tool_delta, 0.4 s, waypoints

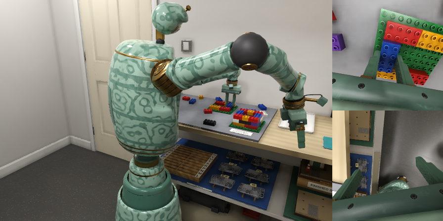R 473 408 831, 26 97 4, -19 9 -98, 110. L 403 516 1520, 0 100 0, -86 0 51, 30. Base. Camera 571, 0 35 94, 100 1 0

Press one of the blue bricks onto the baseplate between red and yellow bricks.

R500500500 L501499508500500501470 B500500500
